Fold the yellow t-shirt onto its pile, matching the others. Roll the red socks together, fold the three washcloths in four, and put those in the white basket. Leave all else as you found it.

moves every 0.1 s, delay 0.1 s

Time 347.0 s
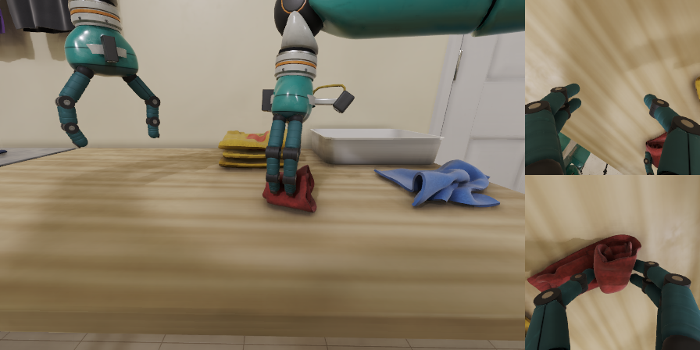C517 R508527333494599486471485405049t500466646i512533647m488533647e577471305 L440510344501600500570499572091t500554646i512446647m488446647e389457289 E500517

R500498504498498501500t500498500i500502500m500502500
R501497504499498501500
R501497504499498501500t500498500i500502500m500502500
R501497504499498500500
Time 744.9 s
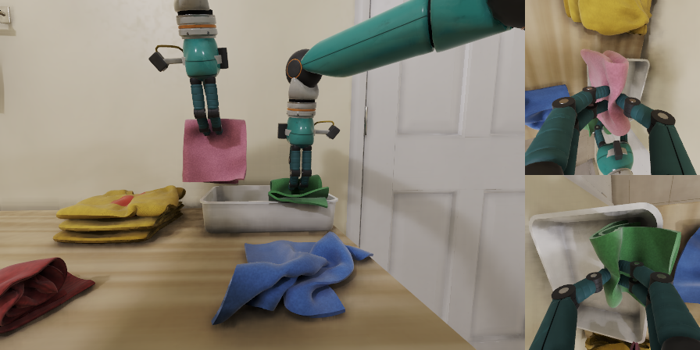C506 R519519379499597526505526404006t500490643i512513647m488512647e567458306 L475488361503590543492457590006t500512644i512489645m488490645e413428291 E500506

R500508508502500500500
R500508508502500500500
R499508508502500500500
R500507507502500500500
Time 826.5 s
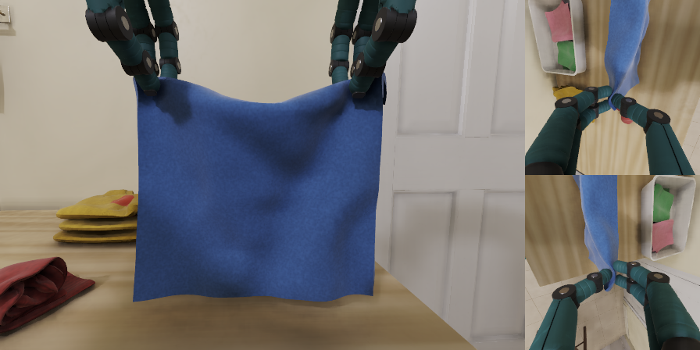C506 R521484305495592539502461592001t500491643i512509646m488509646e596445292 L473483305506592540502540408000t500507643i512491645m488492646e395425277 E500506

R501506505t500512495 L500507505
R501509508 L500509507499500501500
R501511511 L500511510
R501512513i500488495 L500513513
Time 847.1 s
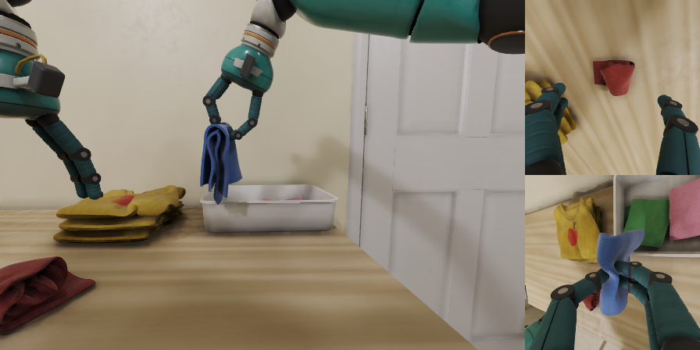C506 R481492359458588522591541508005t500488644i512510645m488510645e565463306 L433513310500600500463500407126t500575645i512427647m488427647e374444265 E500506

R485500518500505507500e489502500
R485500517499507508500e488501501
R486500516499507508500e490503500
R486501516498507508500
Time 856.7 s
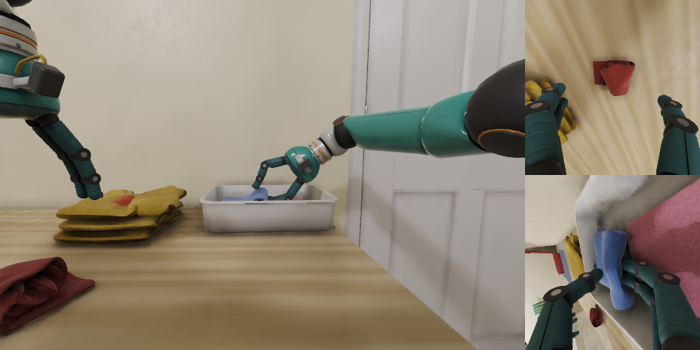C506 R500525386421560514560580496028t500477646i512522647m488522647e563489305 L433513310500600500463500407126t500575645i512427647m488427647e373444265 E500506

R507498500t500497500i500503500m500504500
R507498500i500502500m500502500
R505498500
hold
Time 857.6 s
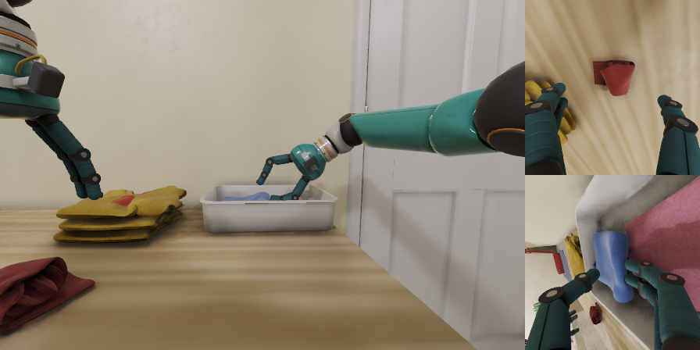C506 R504524386422561514561579496036t500473645i512526647m488526647e566489305 L432513310500600500463500407126t500575645i512427647m488427647e373444265 E500506

R517492496500500497500
R517488495500500495500e520492498
R516485494500500493500
R513482494500500493500
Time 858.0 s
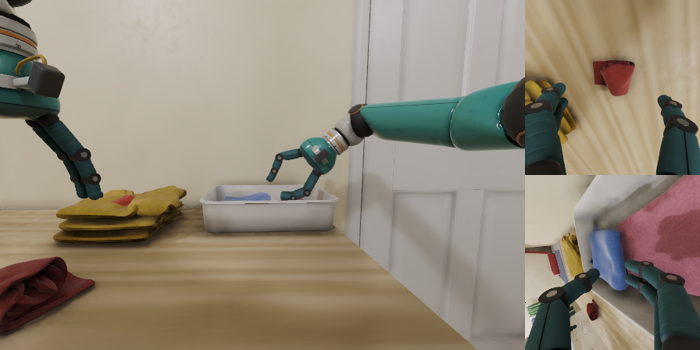C506 R511521384425565514565576496036t500473645i512526647m488526647e573488304 L433513310500600500463500407126t500575645i512427647m488427647e373444265 E500506

R510483493500500493500
R508482493501500492500
R506483493501500492500
R504483493500500492500
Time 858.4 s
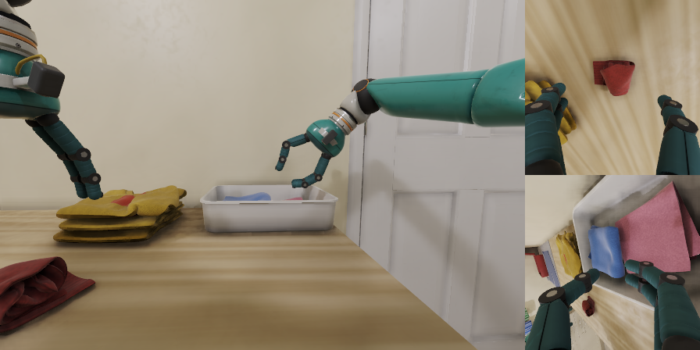C506 R516513381433573515573568496036t500473645i512526647m488526647e580483303 L433513310500600500463500407126t500575645i512427647m488427647e373444265 E500506

R503483493500499491500
R502483493500499491500
R501484492500500491500
R501485493500500492500
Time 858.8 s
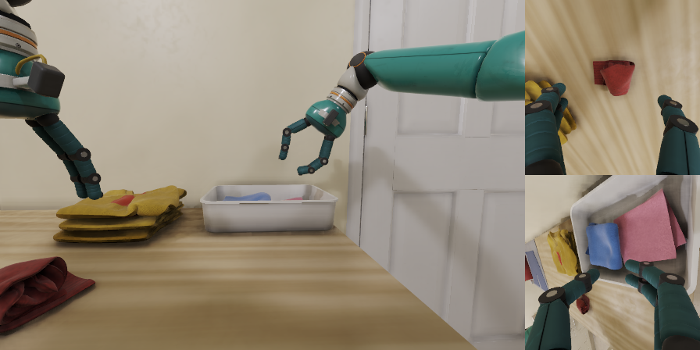C506 R517506378443581515581558497036t500473645i512526647m488526647e581477304 L432513310500600500463500407126t500575645i512427647m488427647e373444265 E500506

R500486494500500493500
R500490495500500494500
R500494496
R500497499500500499500
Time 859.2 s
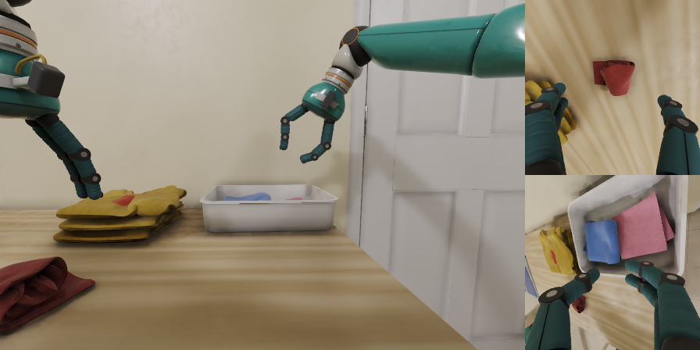C506 R518500375452587515587549497036t500473645i512526647m488526647e580471304 L432513310500600500463500407126t500575645i512427647m488427647e374444265 E500506

hold
hold
hold
R503499498500499499500t500493500i500507500m500507500 L500501499500501501500t500499500m500501500
R506497496501498498500 L501501499
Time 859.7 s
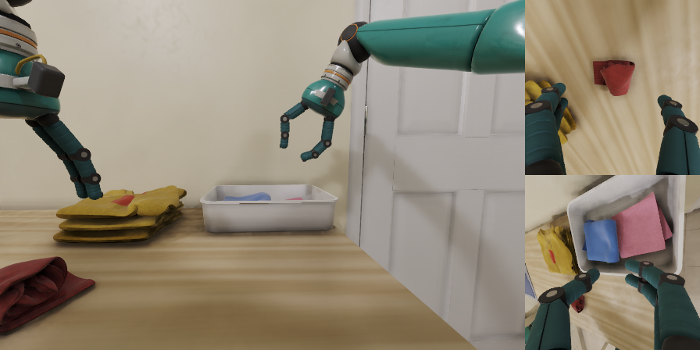C506 R518499375453587515588548497036t500473645i512526647m488526647e580471304 L433513310500600500463500407126t500575645i512427647m488427647e374444265 E500506

R511494494501496497500 L502502499501500502500t500495502i500503501m500504501
R516492491501494495500 L502503498502499503500t500497500i500503500m500503500
R522489487502493494500 L502505497502499505500t500496501i500503501m500503501
R525488484503492493500 L503506497502499505500t500492502i500506502m500506502
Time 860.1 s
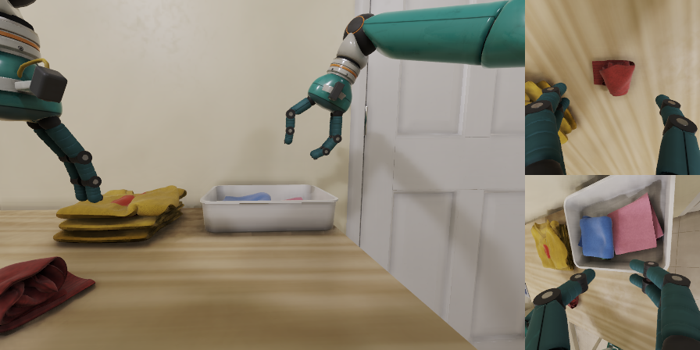C506 R524496372458590513591542504049t500466645i512532647m488533647e585468302 L433514309496600502463500407123t500571646i512430647m488430647e375443267 E500506

R527488483503491492500 L503507497502499505500t500499500i500499500m500499500
R527489482502491492500e520490490 L503507497502500506500t500496501i500503501m500503501
R526490481502491492500e521488489 L502508497502500506500t500502498i500499498m500499498
R526492480502491492500e521493488 L502509497502499505500t500499499i500501499m500502499
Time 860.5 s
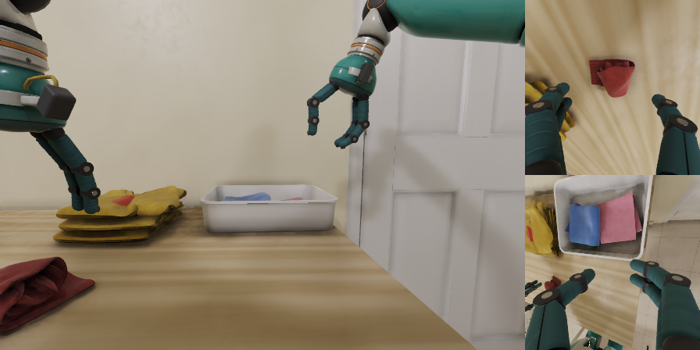C506 R534492365465593513593533516049t500466645i512533647m488533647e592466299 L434517308488599505464500407118t500567647i512431648m488432648e377443269 E500506

R526495479502491492500e520498488 L501509497502499505500t500499499i500501499
R526497479502490492500e521495487 L502508499502500506500t500497499i500503499m500503499
R526500478501490493500e522497485 L502509499502500506500t500497499i500504499m500504499
R525500477500490495500 L501510498502499506500t500497500i500504500m500504500
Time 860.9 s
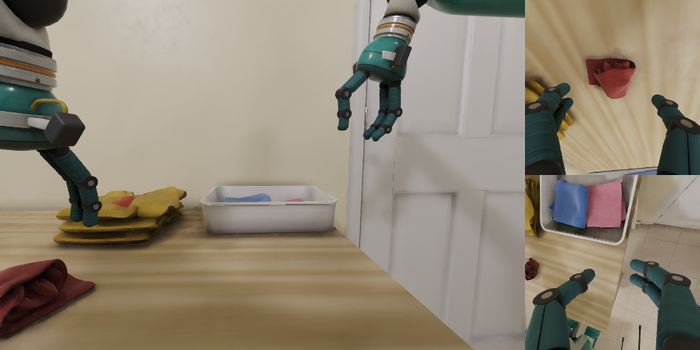C506 R546490355475596512593520530049t500466645i512533647m488533647e601463293 L435521307480598508464500407114t500565646i512434647m488435647e380444274 E500506

R525498477500490495500 L500509499502499505500t500498500i500505500m500504500
R525502476499489495500 L500512499501500505500t500498500i500505500m500505500
R524499474499489495500 L500511500502500505500t500498500
R524500473500490495500 L500511500502500504500t500497500i500505500m500504500
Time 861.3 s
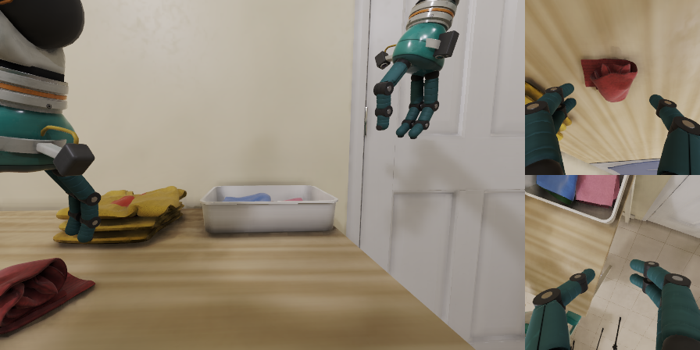C506 R557490345481598509588513545049t500466645i512533647m488533647e611463286 L434525306472595510465500406105t500562646i512439647m488440647e384444279 E500506

R524500473500490495500 L499512500501500504500t500497500
R522500474499490495500 L498512500501500504500t500497500i500504500m500503500
R519500477499491496500 L498511500501500503500t500497500
R515500481500493497500 L498509500501500502500t500497500i500502500m500502500
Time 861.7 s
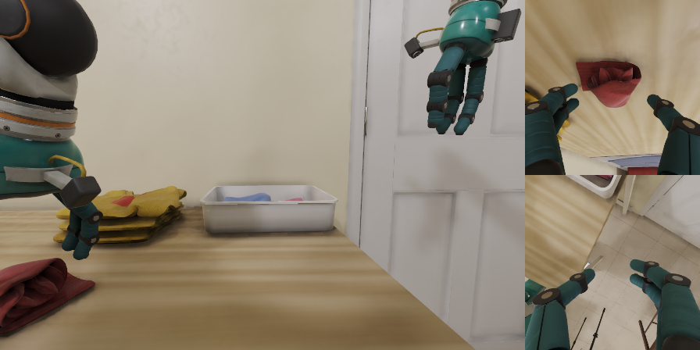C506 R568490333487599506581507558049t500466645i512533647m488533647e619462277 L434530306466593512465500406098t500559646i512444647m488444646e387446283 E500506

R511500486500495498500 L499506500501500502500i500503500m500503500
R507500491499497498500 L500504500t500492501i500508501m500508501
R503500496 L500502500t500499500i500502500m500503500
Li500499500m500499500
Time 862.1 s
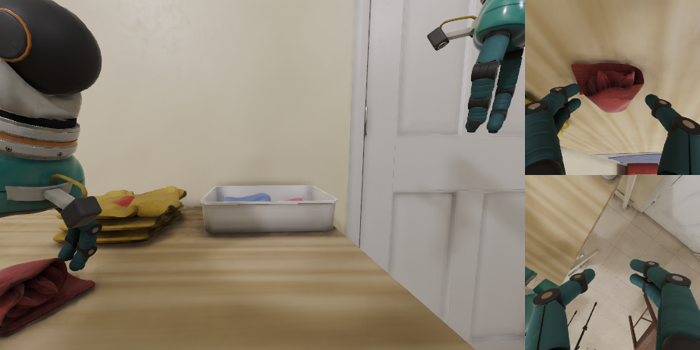C506 R573490326491599505576504564049t500466645i512533647m488533647e623460271 L433533306463592514465500406091t500555646i512447647m488447647e388448285 E500506

hold
Li500497500
L500501500
L500503501
L500506501
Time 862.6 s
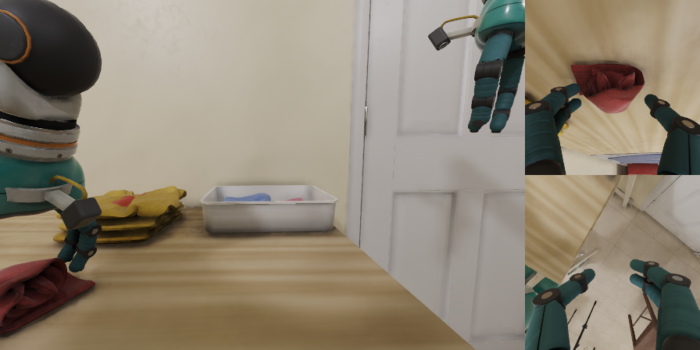C506 R573490326491599505576504565049t500466645i512533647m488533647e623460271 L433533306463592514465500406092t500555646i512446647m488447647e388448285 E500506

L500507501
L500507501
L500505500
L500503499
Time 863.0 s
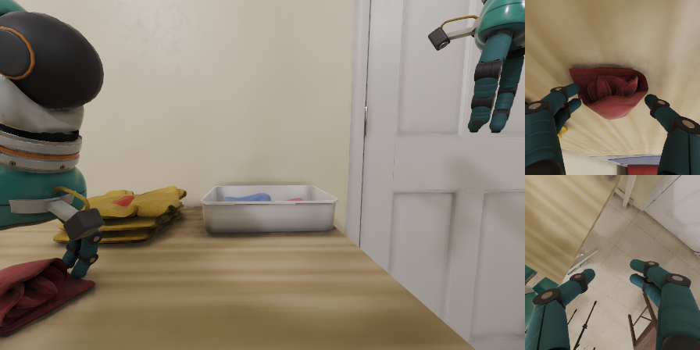C506 R573490326491599505576504565049t500466645i512533647m488533647e623460271 L433536307463592514465500406092t500555646i512446647m488447647e389450286 E500506

hold
hold
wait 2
L500501501
hold
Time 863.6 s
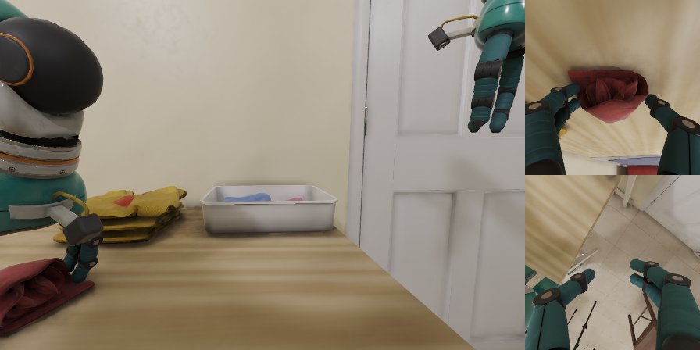C506 R573490326491599505576504565049t500466645i512533647m488533647e623460271 L433537307464592514465500406092t500555646i512446647m488447647e389450286 E500506

L500501500
L500501500
L499502500
hold
L500501500
Lt500496500i500501500m500501500
Lt500493500i500504500m500504500
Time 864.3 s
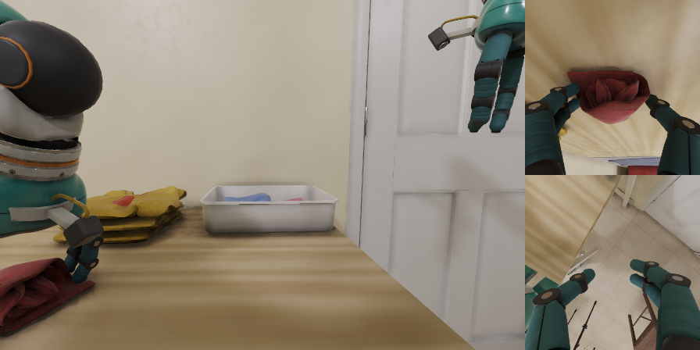C506 R573490326491599505576504565049t500466645i512533647m488533647e623460271 L433538307464592514465500406092t500555646i512446647m488447647e389450286 E500506

Lt500498500i500500499m500501500
Lt500497500i500503500m500503500
Lt500500499i500504500
Lt500499500i500503501m500503500
Lt500496500i500506500m500505500
Lt500500501i500503500m500502500
L499501500t500497500i500505500m500504500
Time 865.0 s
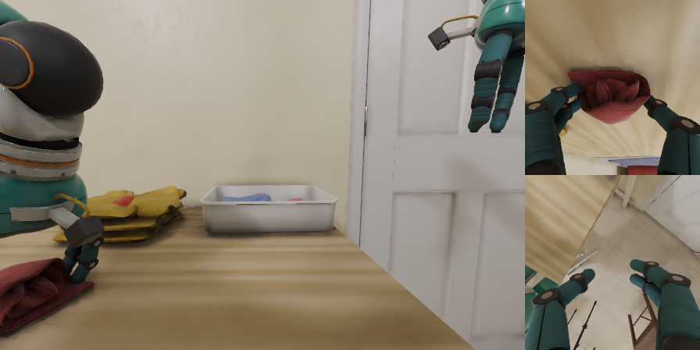C506 R573490326491599505576504565049t500466645i512533647m488533647e623460271 L433538307464592514465500406081t500549646i512449646m488452647e389450286 E500506

Lt500502500i500502501m500501500
Lt500497500i500504501m500504500
Lt500499500i500503501m500499500
Lt500499500m500502500
Lt500496500i500505500m500504500
Lt500501500i500501500m500501500
Lt500497500i500504500m500503500
Lt500500499m500499500
Lt500498500m500503500
Lt500495500i500507500m500506500
Lt500491499i500509500m500509499
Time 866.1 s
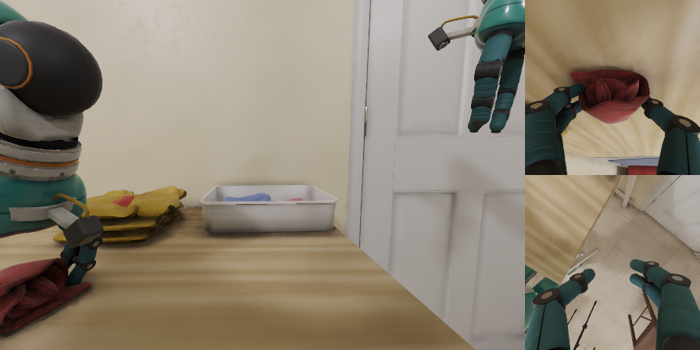C506 R573490326491599505576504565049t500466645i512533647m488533647e623460271 L433538307464592514465501406074t500545645i512452646m488457647e388450286 E500506

Lt500491499i500509500m500508499
Lt500491499i500510500m500508499
Lt500492500i500510500m500508500
hold
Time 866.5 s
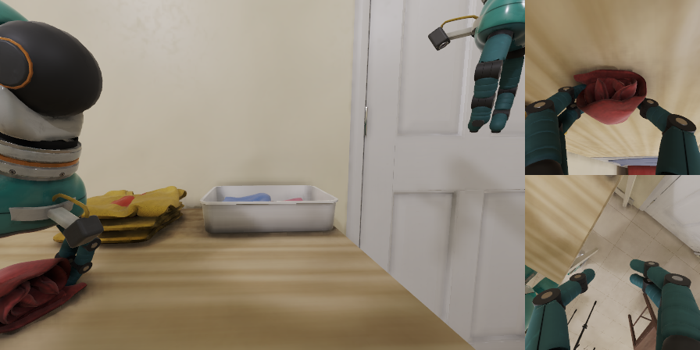C506 R573490326491599505576504565049t500466645i512533647m488533647e623460271 L433538307464592514465501406054t500535645i512461646m488467646e388450286 E500506

Lt500495500i500508500m500506500
Lm500504500
hold
Lt500501500i500502500m500498500
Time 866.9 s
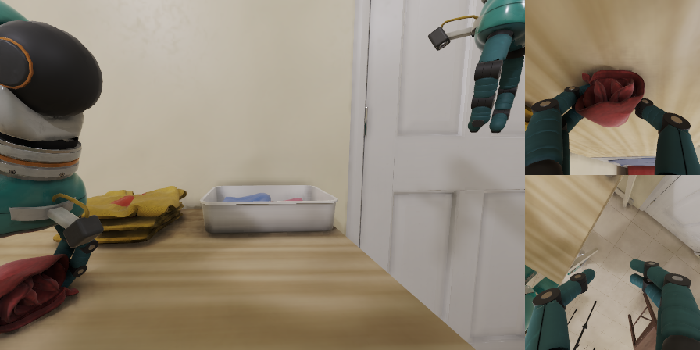C506 R573490326491599505576504565049t500466645i512533647m488533647e623460271 L433538307464592514465500406042t500530645i512467646m488473646e388450286 E500506

Lt500504501i500500501m500494501
Lm500493501
Lt500504501i500499501
Lt500502500
Lt500497500i500501500m500502500
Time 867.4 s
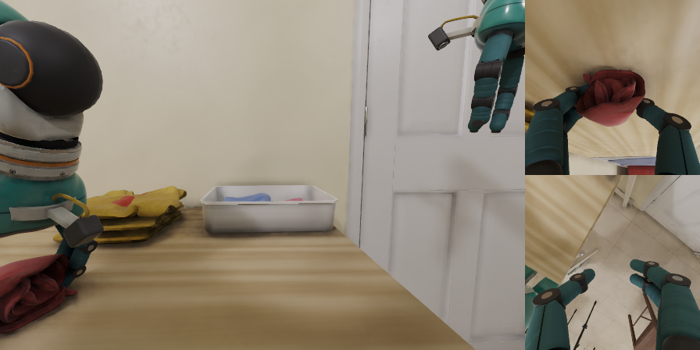C506 R573490326491599505576504565049t500466645i512533647m488533647e623460271 L433537307464592514465500406049t500534646i512467646m488468647e388450286 E500506

L500501500t500493499i500504500m500505500
Lt500490498i500507499m500508499
Lt500491498i500508499m500508499
hold
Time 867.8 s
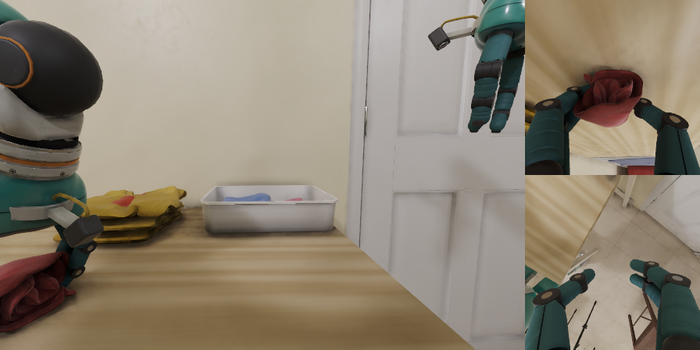C506 R573490326491599505576504565049t500466645i512533647m488533647e623460271 L433537307464592514465500406039t500527645i512470646m488473646e388450286 E500506

Lt500498500
Li500502500
Lt500500501
Lt500501501m500500501
Li500500501
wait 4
Lt500501500m500499499
Lt500499500m500502499
Lt500496499i500503500m500504499
Lt500492498i500506499m500507499
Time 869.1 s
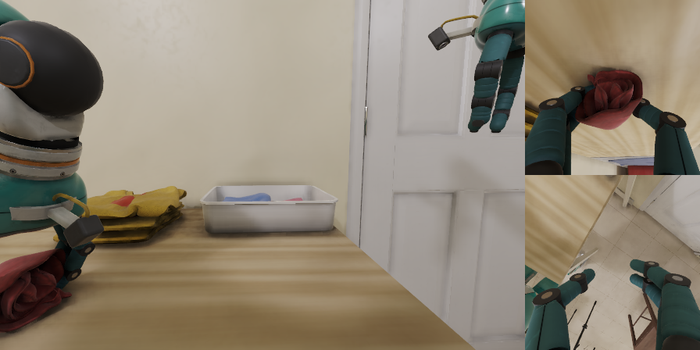C506 R573490326491599505576504565049t500466645i512533647m488533647e623460271 L433537307464592514465500406033t500526645i512474646m488476646e389450286 E500506

Lt500492498
Lt500493499i500506499m500506499
Lt500495499i500505499m500505499
Lt500495499i500505499m500505499
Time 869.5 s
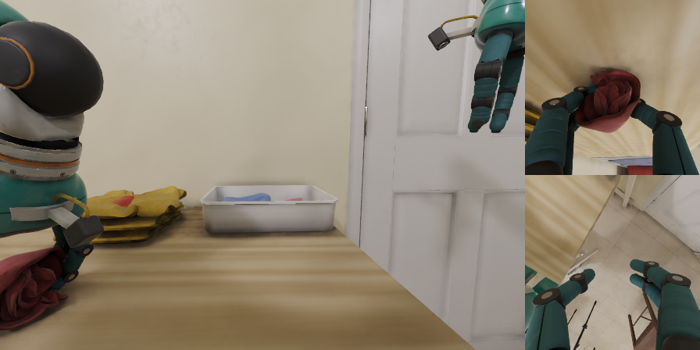C506 R573490326491599505576504565049t500466645i512533647m488533647e623460271 L433538307464592514465500406021t500518644i512479646m488482645e389450286 E500506

Li500505499
Lt500496499m500504499
L500501500m500503500
Lt500498500i500503500m500502500
Lt500499500i500502500m500501500
Lt500500501i500501501m500500501
Lt500500501i500500501
Lt500501501m500499501
hold
Lm500501500
hold
Lm500501500
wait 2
L500499500
L499498500
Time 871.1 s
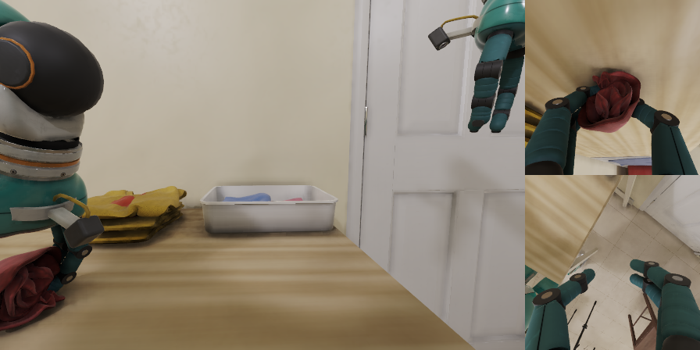C506 R573490326491599505576504565049t500466645i512533647m488533647e623460271 L433538307464592514465500406019t500519645i512480646m488484647e389450286 E500506

L499497500
L500495500
L500493500
L500492500
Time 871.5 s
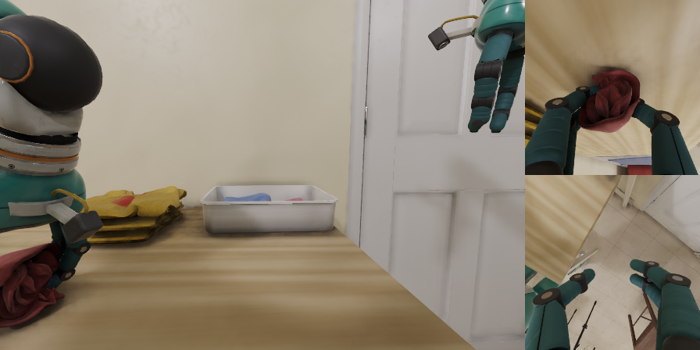C506 R573490326491599505576504565049t500466645i512533647m488533647e623460271 L433536307464592514465500406020t500519645i512480647m488484647e388450286 E500506

L500491500
L500490500
L500490500
L500489500
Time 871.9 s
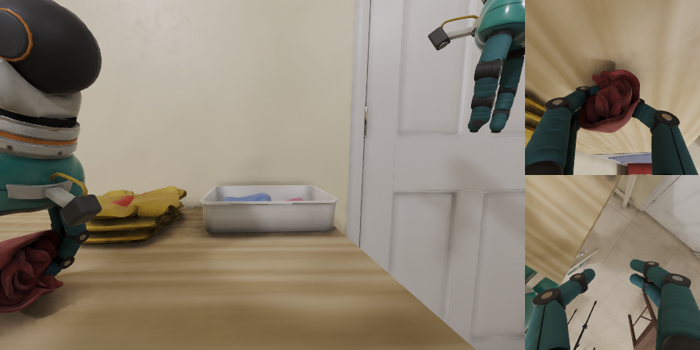C506 R573490326491599505576504565049t500466645i512533647m488533647e623460271 L433532307464592514465500406020t500519645i512480647m488484647e388448284 E500506

L500489500
L500489500
L500493500
hold
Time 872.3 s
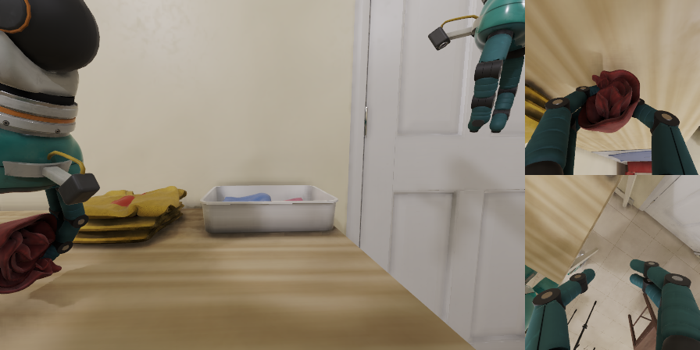C506 R573490326491599505576504565049t500466645i512533647m488533647e623460271 L433527307464592514465500406020t500519645i512480647m488484647e387446283 E500506

hold
hold
L501499501
L503498502
L505496503500502500500
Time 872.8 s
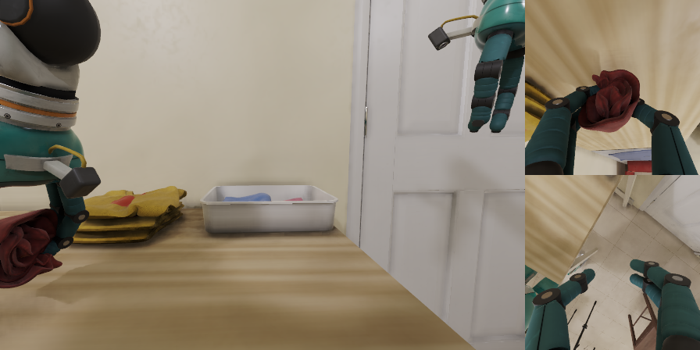C506 R573490326491599505576504565049t500466645i512533647m488533647e623460271 L433527307463592514465500406020t500519645i512480647m488484647e387446283 E500506

L506495503500503500500
L507493505500503500500
L508491506500504500500
L510489507500505501500
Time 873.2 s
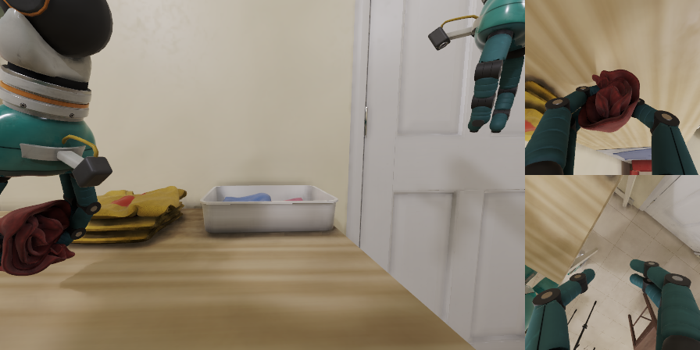C506 R573490326491599505576504565049t500466645i512533647m488533647e623460271 L436524309464592515461500408020t500519645i512480647m488484647e389445284 E500506

L512488509500505501500
L515487511500506500500e512491506
L516486512501507500500
L518487512501508500500
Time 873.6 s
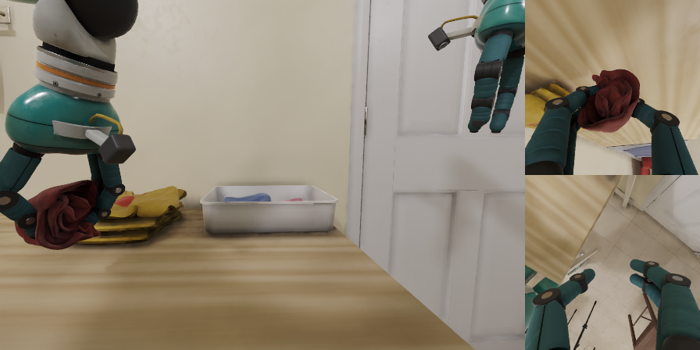C506 R573490326491599505576504565049t500466645i512533647m488533647e623460271 L443518314465592519452500412020t500519645i512480647m488484647e394441287 E500506

L519487513500508500500
L519489515500508501500
L519491515501508501500
L519493515501508500500
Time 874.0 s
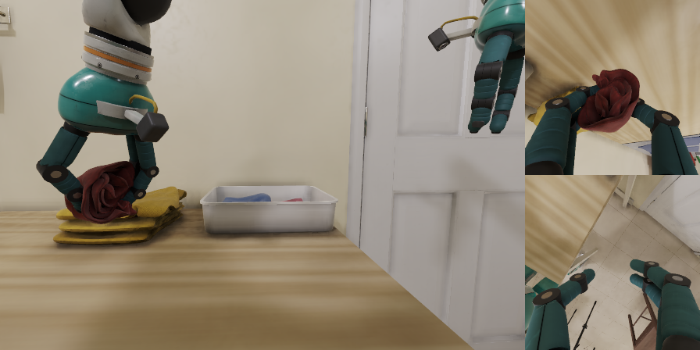C506 R573490326491599505576504565049t500466645i512533647m488533647e623460271 L451513320467591524442500419020t500519645i512480647m488484647e401439290 E500506

L519494516501509500500
L520495516501509500500
L520496516501509500500e517497507
L520496517501508501500
